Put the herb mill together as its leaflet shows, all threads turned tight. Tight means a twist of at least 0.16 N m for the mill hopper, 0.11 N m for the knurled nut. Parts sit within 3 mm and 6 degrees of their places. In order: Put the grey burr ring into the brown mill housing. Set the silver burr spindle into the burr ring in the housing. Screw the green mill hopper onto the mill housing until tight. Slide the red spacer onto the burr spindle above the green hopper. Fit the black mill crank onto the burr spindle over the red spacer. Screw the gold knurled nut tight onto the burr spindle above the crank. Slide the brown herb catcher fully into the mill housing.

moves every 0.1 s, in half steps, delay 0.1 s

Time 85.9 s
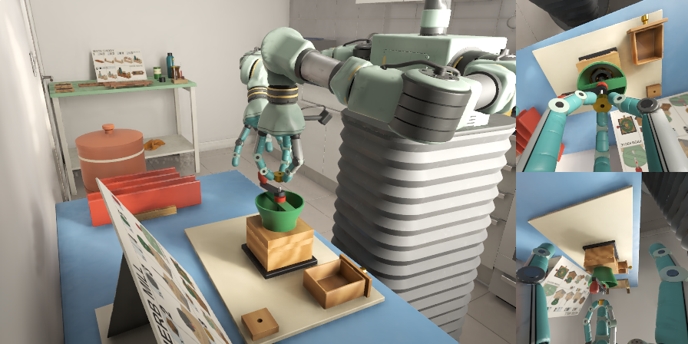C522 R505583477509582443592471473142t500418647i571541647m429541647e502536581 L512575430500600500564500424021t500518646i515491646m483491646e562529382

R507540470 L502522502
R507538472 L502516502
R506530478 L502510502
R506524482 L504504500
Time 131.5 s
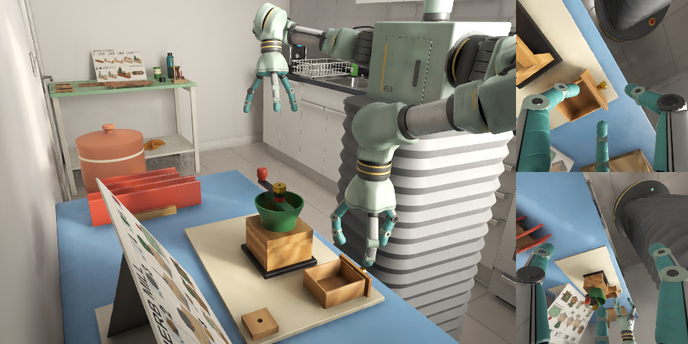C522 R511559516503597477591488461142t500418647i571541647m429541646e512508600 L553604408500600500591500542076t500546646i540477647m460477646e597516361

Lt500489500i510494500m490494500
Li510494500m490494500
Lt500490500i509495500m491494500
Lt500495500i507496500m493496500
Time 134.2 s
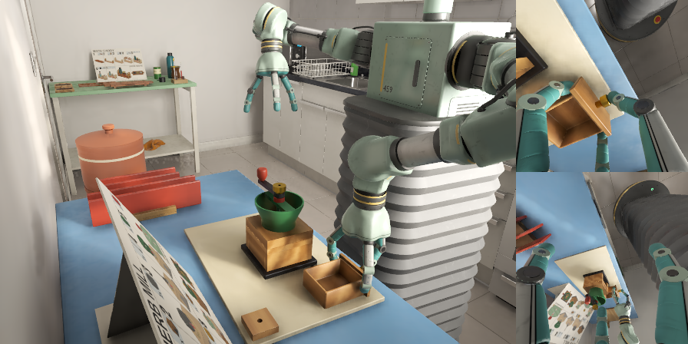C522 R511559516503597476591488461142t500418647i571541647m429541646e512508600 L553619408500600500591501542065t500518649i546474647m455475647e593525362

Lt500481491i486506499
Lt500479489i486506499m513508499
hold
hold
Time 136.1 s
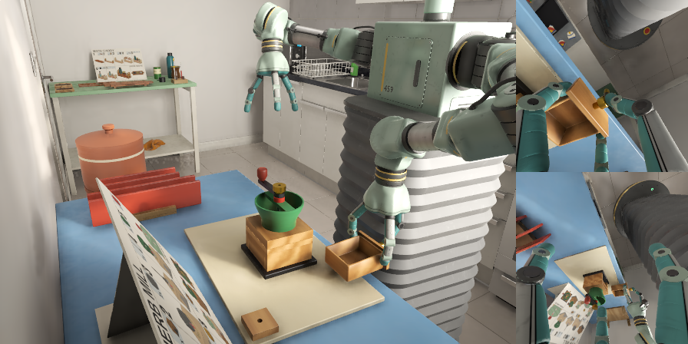C522 R511559516503597477591488461142t500418647i571541647m429541646e512508600 L567614426499600500591501542064t500514647i546471647m456472647e590527364

L454488624
L454486610
L460484589
L470484566
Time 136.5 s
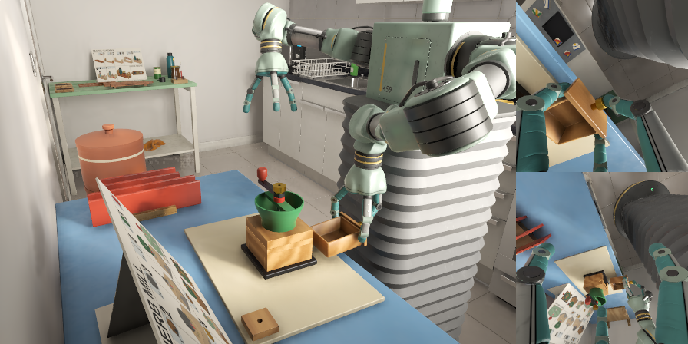C522 R511559516503597476591488461142t500418647i571541647m429541646e512508600 L560612445500600499591500542064t500511646i546469647m456469647e568532378

R504496498 L482488541
hold
hold
hold
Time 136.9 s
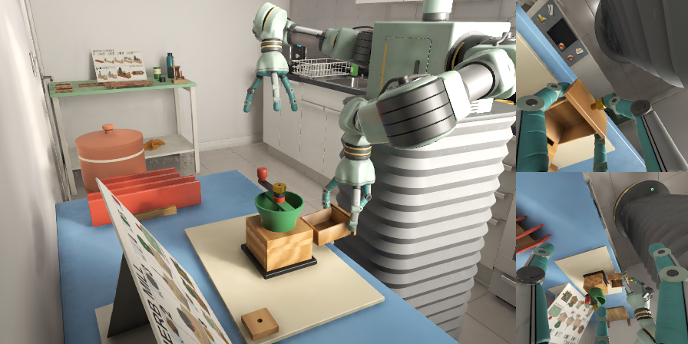C522 R511559516503597476591488461142t500418647i571541647m429541646e512508600 L557611452500600500591500542064t500511646i546469647m456469647e560532385

hold
L508504499495498508500
L510508497491498515500
L505514494491498515500
L493516491
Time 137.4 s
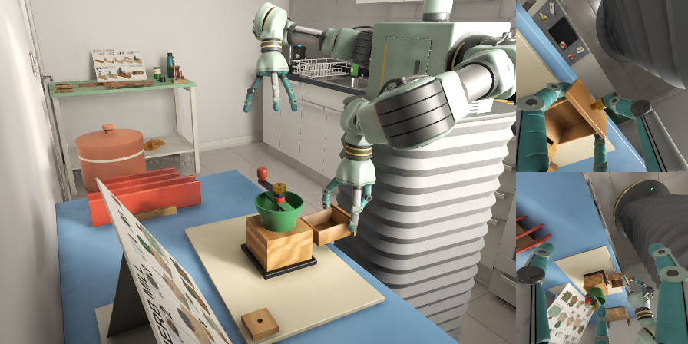C522 R511559516503597476591488461142t500418647i571541647m429541646e512508600 L557611452497600498590504543064t500511646i546469647m456469647e559533386

L483516488
L479516486
L481514488
L485510491
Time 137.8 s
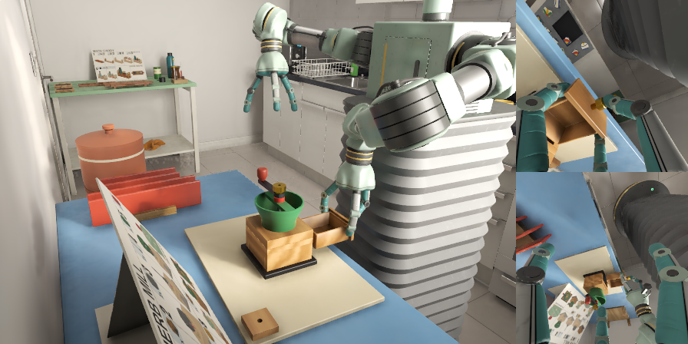C522 R511559516503597476591488461142t500418647i571541647m429541646e512508600 L555614451493600495590508543064t500511646i546469647m456469647e558534387

L487506493
L487502493
L487500491
L483498490
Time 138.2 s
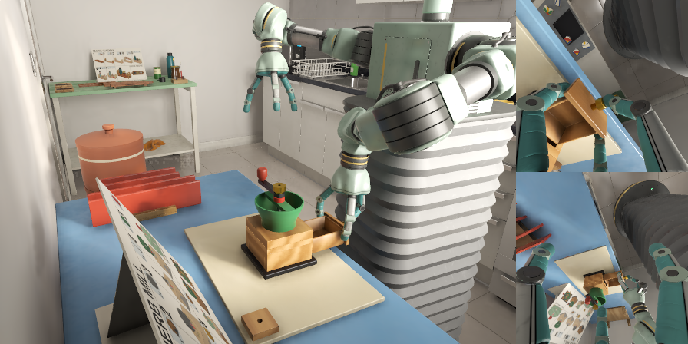C522 R511559516503597476591488461142t500418647i571541647m429541646e512508600 L553616449493600495590508543064t500511646i546469647m456469647e559534386

L477498488t500498500
L469498485t500498501
L464498481t500496500
L462496478t500492498m514506499
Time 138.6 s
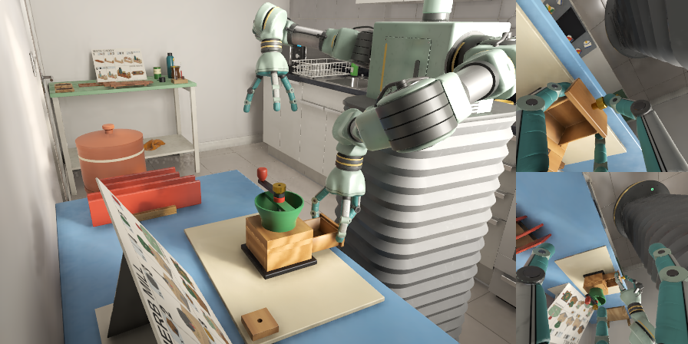C522 R511559516503597476591488461142t500418647i571541647m429541646e512508600 L549616448493600495590509543064t500513648i546471647m456471647e560533385

L460496478t500488495
L464496481t500486492
L475496488
L487496493
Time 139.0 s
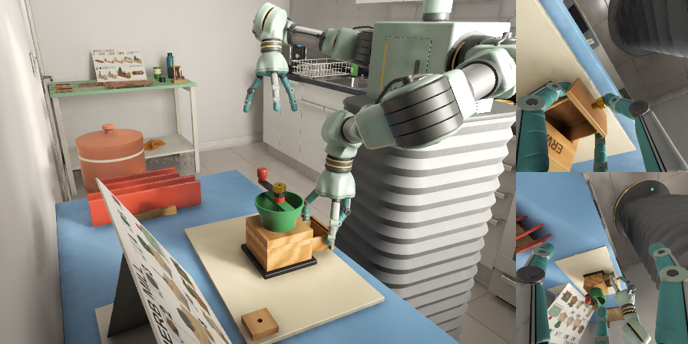C522 R511559516503597476591488461142t500418647i571541647m429541646e512508600 L542616444493600496590508543064t500511648i546470647m456470647e561531384

Lt500499499
hold
Lt500498499
Lt500494498m514506499
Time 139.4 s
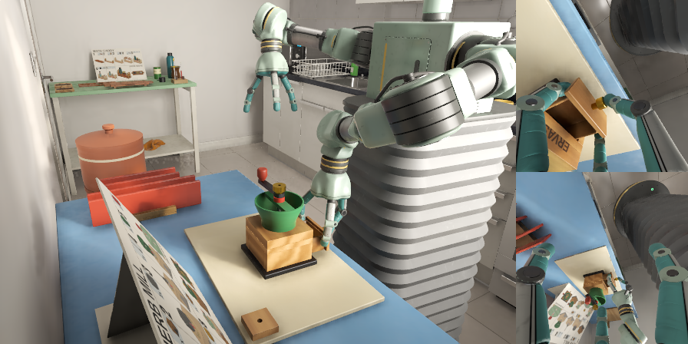C522 R511559516503597476591488461142t500418647i571541647m429541646e512508600 L540616444493600495590508543065t500513648i547471647m456470647e561531384

Lt500483492i507496500m492495500
Li511493499m488493499
Lt500485493i514492498m486493498
Li515495497m484496497
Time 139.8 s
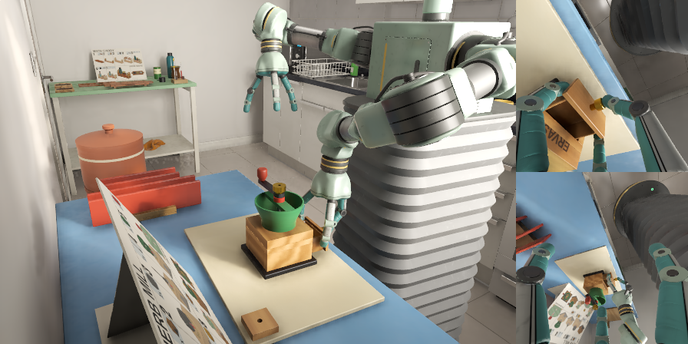C522 R511559516503597476591488461142t500418647i571541647m429541646e512508600 L540616444493600495590509543069t500506645i551465647m452464647e561531384

Lt500494497i512496497m487496497
Li505498500m495498500
Lm499499501
Li499500502m501499502
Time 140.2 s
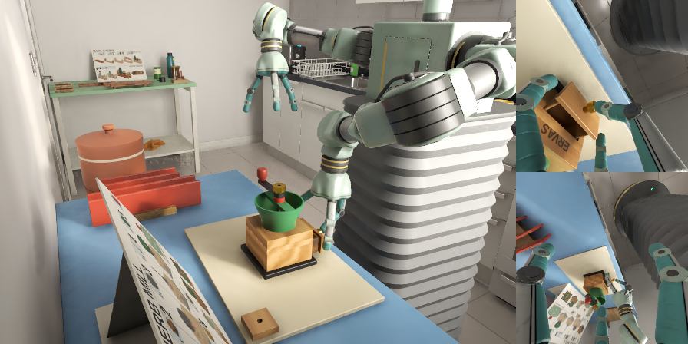C522 R511559516503597476591488461142t500418647i571541647m429541646e512508600 L540616444493600495590509543089t500496640i566460644m436460645e561531384

Li501499501m500498501
Li502498501m498498501
Li503498500m496498500
Li504498500m494499499
Li506498499m492498498
Li506498498m491498497
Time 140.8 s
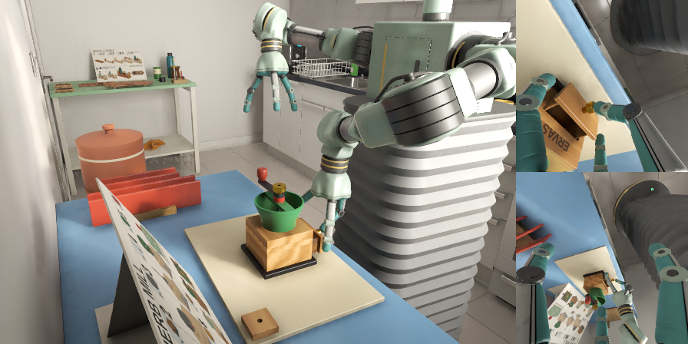C522 R511559516503597476591488461142t500418647i571541647m429541646e512508600 L540616444493600495590509543095t500495639i569458645m433457646e561531384

L502500498498500502500i507498498m492498497
L496502496493500511500i506498498m494498498
L489504493488500525500m496498498
L483506490483500537500i502499499m498499499
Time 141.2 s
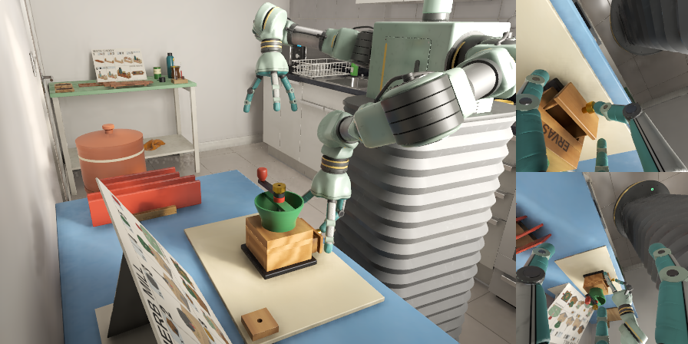C522 R511559516503597476591488461142t500418647i571541647m429541646e512508600 L540616443492599494590510543106t500495639i577455643m423455643e561531384

L479508492480500542500e466496537
L480508496482500541500e433440574
L484506499485500533500e404384626
L488502495490500523500e402358654
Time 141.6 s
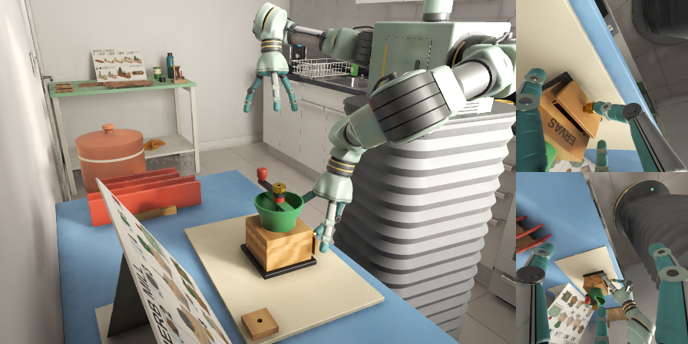C522 R511559516503597476591488461142t500418647i571541647m429541646e512508600 L537618442472595485585532541109t500495639i579454642m421454642e556529389

L491498489e435390623
L493496489495498506500e467438571
Le490476525
L503498494498498500500
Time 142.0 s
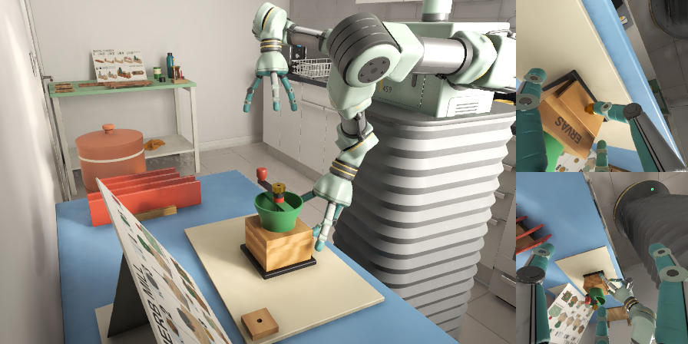C522 R511559517503597476591488461142t500418647i571541647m429541646e512508600 L534618442462591481582542539109t500495639i579454642m421454642e544511409

hold
hold
L502498500
Lt500509504i487507505m512507505
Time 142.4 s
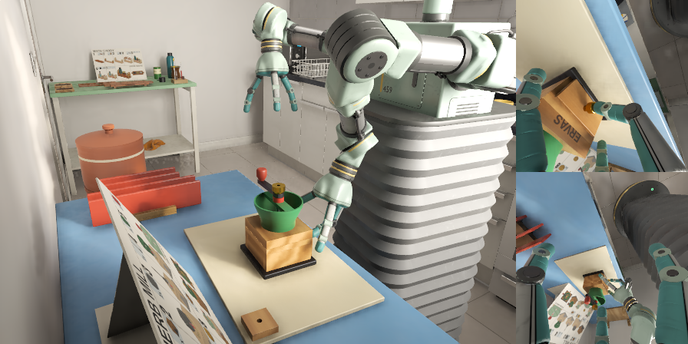C522 R511559516503597477591488461142t500418647i571541647m429541646e512508599 L534618441462590480581543539109t500495639i579454642m421454642e543510410

L508494501505500490500t500540509i469518504m531518504e515498469
L514488503512500479500t500563507i479512503m521513503e529492444
L520482504519500466500t500560504i495503500m505503500e543488426
L522478506522500460500t500552498i514492500m486492500e547488420
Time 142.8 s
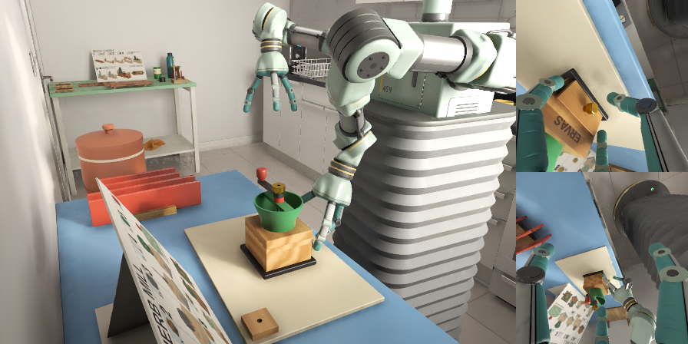C522 R511559516503597476591488461142t500418647i571541647m429541646e512509600 L534618441466592481583539540089t500529649i556468647m444468647e544510408

L519474508524500458500t500532498i515491500m485491500e547490428
L517472510524500458500t500516498e544498436
L519458512521500468500t500505499e543500442
L523438512e538488455
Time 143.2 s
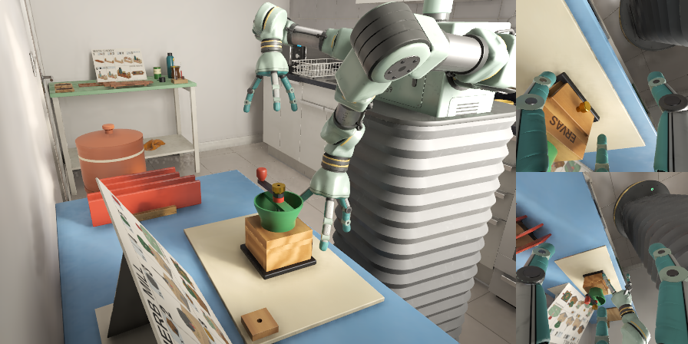C522 R511559516503597476591488461142t500418647i571541647m429541646e512508600 L538615442487599492589515543142t500582647i571459647m429459647e551508396

L527412511
L532388507
L539378490
L547376468
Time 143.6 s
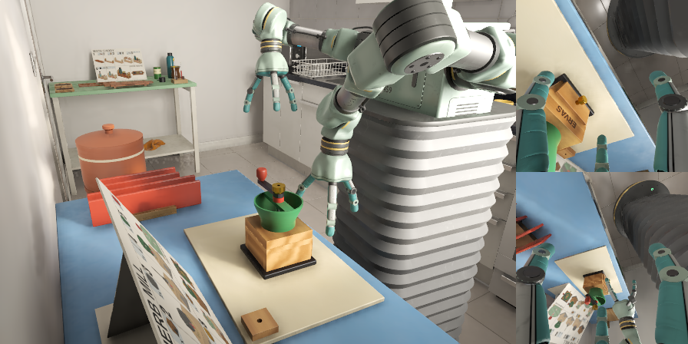C522 R511559516503597476591488461142t500418647i571541647m429541646e512509600 L541603444496600498590505544142t500582647i571459647m429459647e557503390

L556388437
L562398413
L565410400e648456415
L564416397e656478418
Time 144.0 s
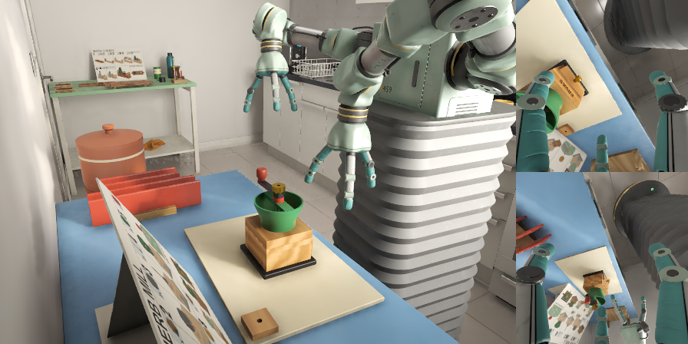C522 R511559516503597476591488461142t500418647i571541647m429541646e512509600 L549585437496600498590505544142t500582647i571459647m429459647e572489382

L556432413e639498430
L544446434e609510448
L528466458e567514468
Le532510485
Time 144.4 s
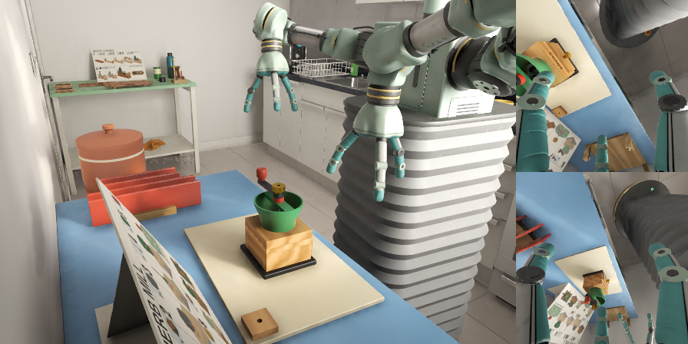C522 R511559516503597476591488461142t500418647i571541647m429541646e512509600 L558573422495600499590505544142t500582647i571459647m429459647e595487369

hold
hold
hold
hold
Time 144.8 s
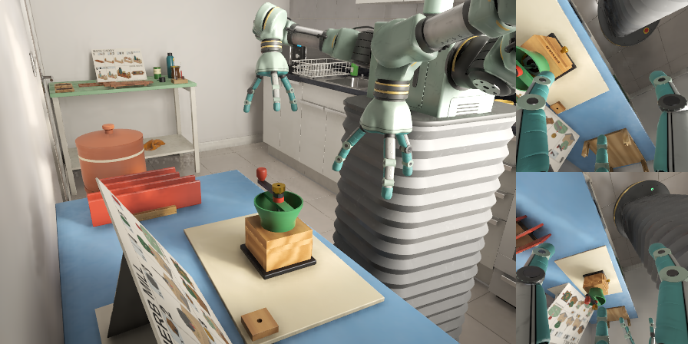C522 R511559516503597476591488461142t500418647i571541647m429541646e512509600 L559571420496600498590504544142t500582647i571459647m429459647e600488367

hold
hold
hold
hold
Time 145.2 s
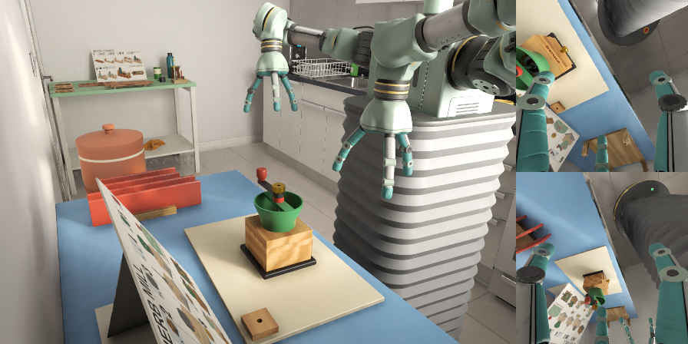C522 R511559516503597476591488461142t500418647i571541647m429541646e512508600 L559571420496600498590505544142t500582647i571459647m429459647e600488367

hold
hold
hold
hold
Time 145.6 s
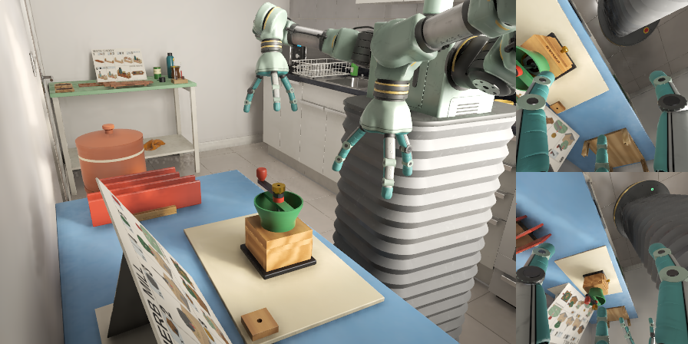C522 R511559516503597476591488461142t500418647i571541647m429541646e512508600 L559571420496600498590504544142t500582647i571459647m429459647e600488367

done
